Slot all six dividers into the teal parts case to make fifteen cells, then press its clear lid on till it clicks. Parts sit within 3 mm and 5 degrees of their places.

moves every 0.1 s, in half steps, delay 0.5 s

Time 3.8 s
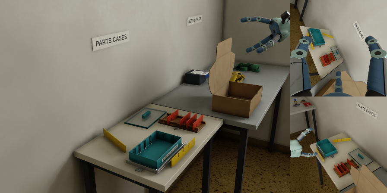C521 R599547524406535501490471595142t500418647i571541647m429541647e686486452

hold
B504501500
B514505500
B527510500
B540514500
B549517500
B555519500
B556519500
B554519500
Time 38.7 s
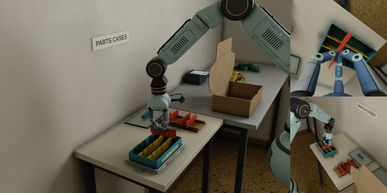C521 R512630507508600495445500416000t500491646i505504646m495504646e573512499

R499512501
R500510500
R500510500
R501512499
R499512501
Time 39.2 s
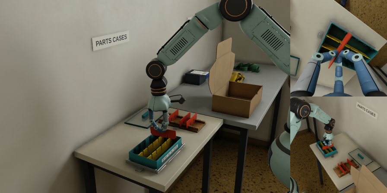C521 R512632507508600494445499416000t500491646i505504646m495504646e573513499

R497510503
R495508503
R495508503
R499510501
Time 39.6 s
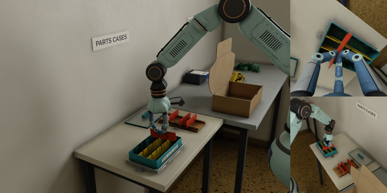C521 R512634507508599494445499416000t500491646i505504646m495504646e572514500

R501510499501500501500
R504510498503500505500
R505510497503500508500
R505510497506500508500
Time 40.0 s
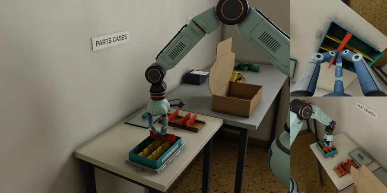C521 R511636507508599494445499416000t500491646i505504646m495504646e570516500

R503510497506500508500
R501512499505500507500
R500512500
R500512500
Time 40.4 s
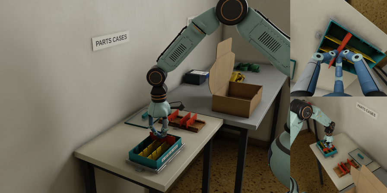C521 R512639507505600495445499416000t500491646i505504646m495504646e570516500

R500510500
R500510500
R500510500
R500508500
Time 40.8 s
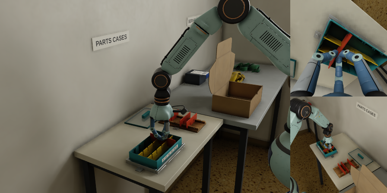C521 R512641507500600499445499416000t500491646i505504646m495504646e571515499

Rm528483474
hold
hold
R500502500t500514492i482489487m517490487
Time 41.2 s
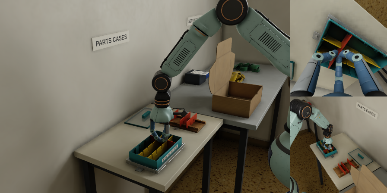C521 R512643507500600499445499416000t500491646i505504646m495504646e570516499

R499500499t500501499i498499499m502499499
Rt500498500i502501500m498501500
R499498499t500497500i503502500m497502500
R499496499t500494500i507504500m492504500
R500494500t500493499m490504500
R500488500t500496500i506503501m490504501
R501478501500502500500t500499500i506502501m491504502
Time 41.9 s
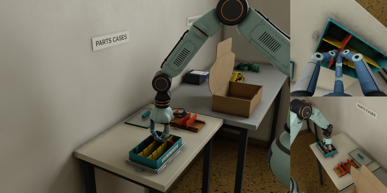C521 R512643507500600499445499416000t500490646i506504646m495504646e570516499

R503456503500506503500i506502501
R509440511500512506500t500501500i502500500m500500501
R526444534504528520500
R544460558506544532500i499499500m503498500
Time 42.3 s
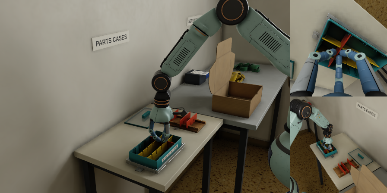C521 R512643507500600499445499416011t500484646i510507646m490507645e570516499

R555476570505554534500
R558490576502562528500i499500500
R555498576495566517500
R554500578489568509500
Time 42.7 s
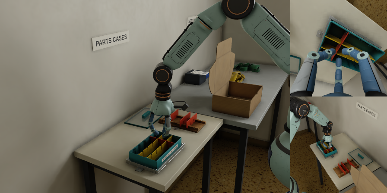C521 R513634508498600499441498419022t500482646i516509647m482510647e575510499

R554500578488570505500
R557500577487572502500
R554502578486568495500
R551506578482564487500
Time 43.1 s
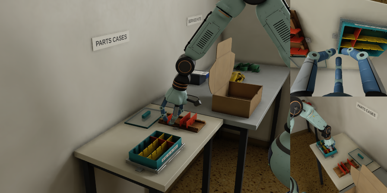C521 R523628522476597508417484447018t500483646i515508647m485509647e590500501

R548512572479556479500
R542520564479546476500
R533530551483536480500
R523536537491526486500
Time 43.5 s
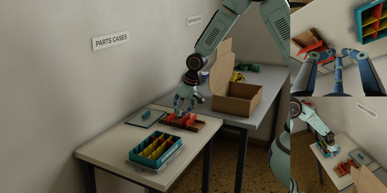C521 R535628539476596513403476499018t500483646i515509647m485509647e596498506

R512530519497516495500
R506522505499508499500
R501512501
hold
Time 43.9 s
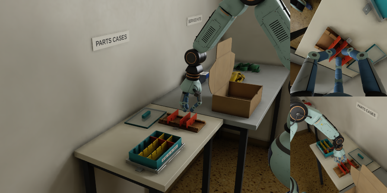C521 R546630554494600504410493542018t500483646i515509647m485508647e594502515

hold
hold
R500508500t500498500i501501500m498501500
R503516500
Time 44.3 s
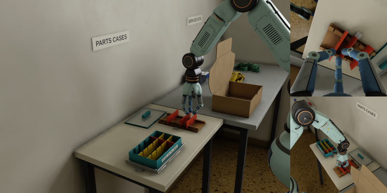C521 R550637559500600500416500555018t500483646i515509647m485508647e591507521

R503524500
R501526501i501500500
R501522501
R500512500
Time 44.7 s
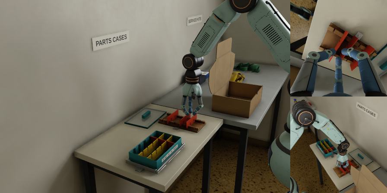C521 R550637559500600500416500555018t500483646i515509647m485509647e590508522

R500506500
hold
hold
hold
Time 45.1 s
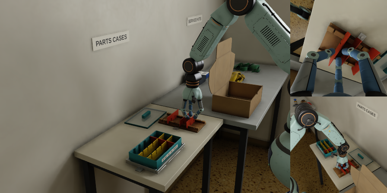C521 R550642559500600500416500555022t500481646i516509647m483509647e588510524

Rt500505500i496498500m505497500
hold
Rt500505500i496498500m505497500
Rt500505500i496497500m505497500
Rt500505500i496497500m505497500
Rt500505500i495497500m505497500
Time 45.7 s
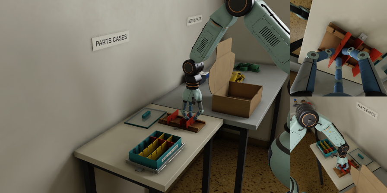C521 R550644560500600500416500555022t500481646i516509647m483510647e588511524

Rt500499500i495497500m506497499
Ri495497499m506496499
Rt500502499i498498499m502498499
Rt500514494i487493491m513492491
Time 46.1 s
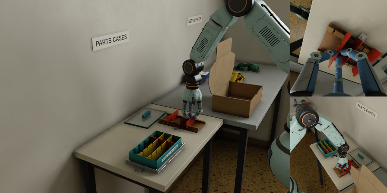C521 R550644560500600500416500555010t500487646i512507647m489506647e588511524

Rt500523488i476487481m524486480
Rt500527482i470482472m531482471
R500494500t500525483
R500484500t500525483m529482472
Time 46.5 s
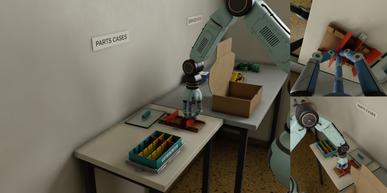C521 R550644560500600500416500555004t500487647i508505647m494504648e588511524

R500464500t500525483i471483474
R500440500
R488426489503500503500
R464424474507500507500
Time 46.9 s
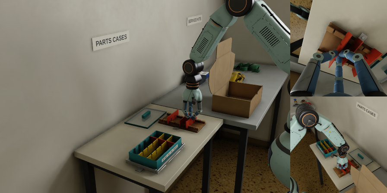C521 R550644560500600500416500555000t500491646i506504646m495504646e588511524

R441442455512492516500
R421470441522478530500
R414492434527462532500
R415500430524446524500
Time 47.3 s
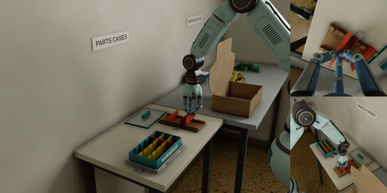C521 R550636560500600500416500555000t500491646i506504646m496504646e591507521

R418502427522432511500
R426502426520426502500
R434500420518424498500
R445502414517422493500
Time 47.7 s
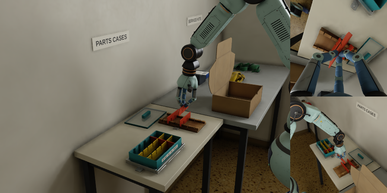C521 R538624551487599510413484547000t500491646i506504646m496504646e596499510

R457502413512424484500
R465500410503428470500
R471502412495436461500
R474506418489444455500
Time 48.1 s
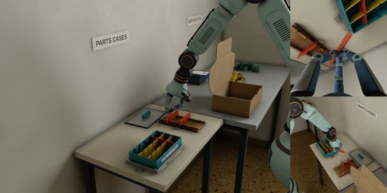C521 R520624536470594515405470499000t500491646i506504646m496504646e592499504

R479514430489456461500
R482520442491466471500
R489522458493476483500
R496522478495488493500
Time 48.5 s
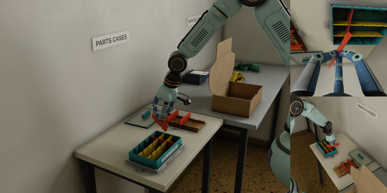C521 R510624517476597507418484445000t500491646i506504646m496504646e586502499

R500516492499496499500
hold
hold
hold
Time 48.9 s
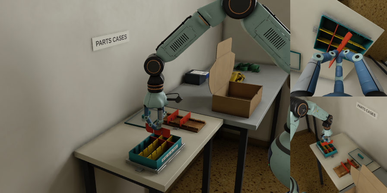C521 R506627501505600496440500420000t500491646i506504646m496504646e573512496

hold
hold
R500502503499500501500
R498502506497498503500
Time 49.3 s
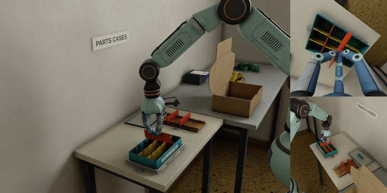C521 R506630498508600495445500417000t500491646i506504646m496504646e570515495

R498504506496500504500
R500508503
R503510500
R501512499
R500512500
R500512500
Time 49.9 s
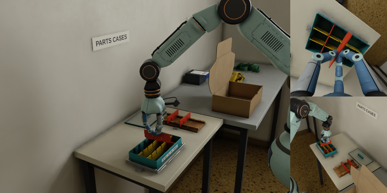C521 R505630498507600494445499416000t500491646i506504646m496504646e570515495

R501512499
R501510499
R497510500
R495510503
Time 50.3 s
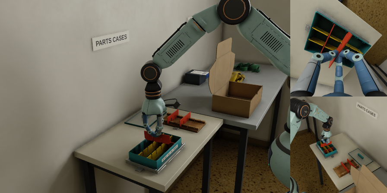C521 R506632498505600493445497417000t500491646i506504646m496504646e570515496

R493508505
R496508502
R500510500
R501512499503500503500
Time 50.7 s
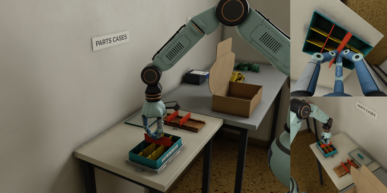C521 R506635498506600493445497417000t500491646i506504646m496504646e569516496

R504510498503500505500
R504510498505498507500
R504512498506498508500
R503512497506500508500
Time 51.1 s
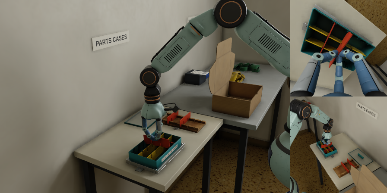C521 R505637499506600493445497417000t500491646i506504646m496504646e567518496

R503510500503500505500
R501510501
R500512500
R500512500
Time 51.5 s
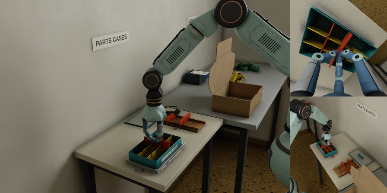C521 R505639499502600495445497416000t500491646i506504646m496504646e568517496

R500510500
R500508500
R500506500
Rm529482473
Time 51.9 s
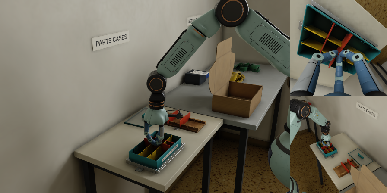C521 R506641498498600498446497416000t500491646i506504646m496504646e568517495

hold
hold
hold
hold
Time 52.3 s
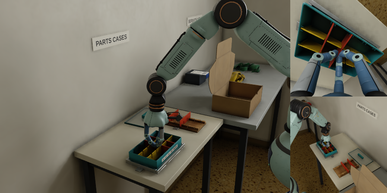C521 R506644498498600498446497416000t500491646i506504646m496504646e567518495

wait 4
R499502499t500518489i478487483m521486482
R499500499t500506497i493496496m507496496
R499498499t500499500i501501500m499501500
R499496499t500497500i503502500m497502500
R499496499t500495500i504502500m495503500
R500494500t500493500i506503500m492503500
R500486500m492503501
R500474500500502500500t500498500m492502501
R502454504500504500500
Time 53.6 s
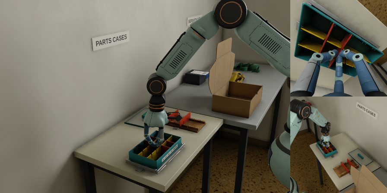C521 R506643498498600498446497416001t500490647i507505646m495505646e567518495

R509440514500508503500i501500500m498500500
R528452547504524517500
R548474578506540529500m501500500
R558490592505554534500
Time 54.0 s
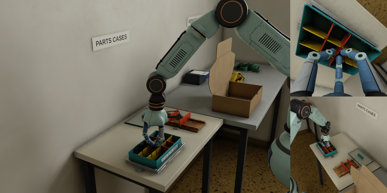C521 R505642498498600498446497416014t500483647i512508646m489508646e568517495

R555496595502562531500
R554500593497568519500
R554500593491570508500
R552500595489572503500
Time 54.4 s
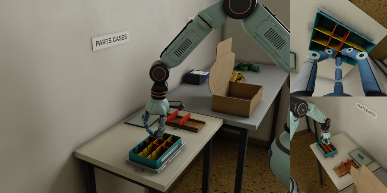C521 R508631503492600500438495422018t500483647i514508646m484509647e576509496

R552500595487574502500
R552500595484572497500
R549502592482566490500
R546508589480558480500
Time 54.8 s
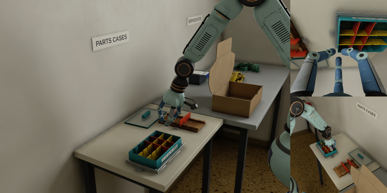C521 R520630523473596509412480456018t500483647i514508646m485509647e588501502

R542514583477550474500
R535522566482538478500
R525528547491524486500
R514528526497514492500
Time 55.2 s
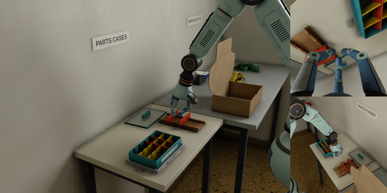C521 R531630544478597512403477511018t500483647i514508646m485509647e592501509

R506522511500508497500
R500512503
R500504500
hold
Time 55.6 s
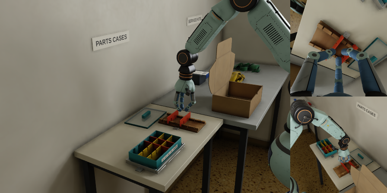C521 R541633561497600502413496549018t500483647i514508646m485509647e589508520

hold
R499508499t500498500i502501500m498501500
R499516499
R500522500
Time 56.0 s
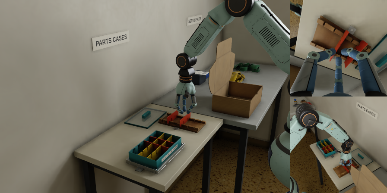C521 R543637564500600500417500555018t500483647i514508646m485509647e587511524

R501524499
R501520499
R499512499
R500506500
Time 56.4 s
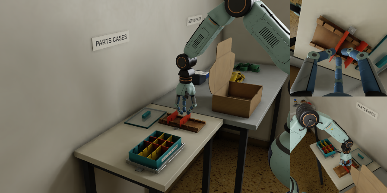C521 R543638564500600500416500555020t500482647i515509646m484509647e587512524

R500502500
hold
hold
Rt500505500i496498500m505497500
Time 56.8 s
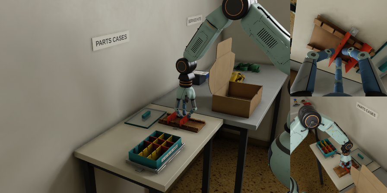C521 R543643564500600500416500555022t500481647i516509646m483510647e585514526

hold
Rt500505500i496498500m505497500
Rt500505500i496497500m505497500
Rt500505500i496497500m505497500
Rt500505500i496497500m505497500
Rt500501500i496497500m505497499
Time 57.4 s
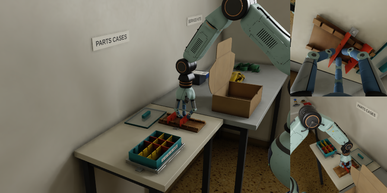C521 R543643564500600501416500555018t500483647i515509646m485509647e585514526

Rt500502499i498499499m503498498
Rt500512494i487493492m513491491
Rt500522487i477487482m523486482
Rt500527482i472483475m529482474
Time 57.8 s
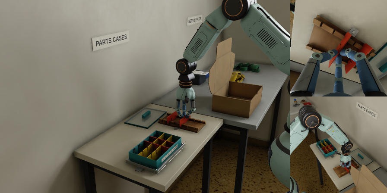C521 R543643564500600501416500555007t500489647i510506647m491506647e585514526

Ri473483475
R499494501m527482475
R499484501i473483476
R500466500
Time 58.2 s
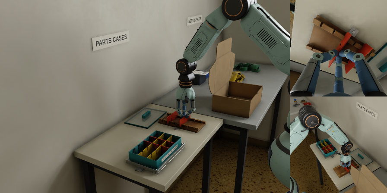C521 R543643564500600501416500555001t500490647i506505646m494504646e585514526

R500444500499498501500
R490436481503488505500m528482474
R473440449511474512500
R460458422518460522500
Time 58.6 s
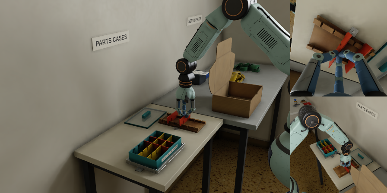C521 R543643564500600500416500555000t500491646i505504645m495504646e585514526

R454478411524452530500
R452492409523446526500
R451498408519442514500
R446500407514438505500
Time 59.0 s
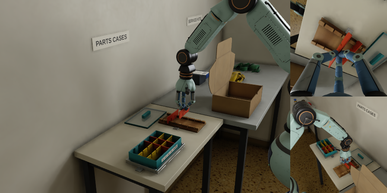C521 R541631561497600502413496549000t500491646i505504645m495504646e589508521

R445500405511434499500
R446500407511434497500
R448500405511434494500
R445500408506438487500
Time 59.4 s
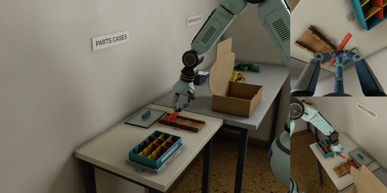C521 R531626542476596514404474511000t500491646i505504645m495504646e594499508

R445500411499442475500
R447500415494448465500
R450502421491456459500
R458506430491464465500
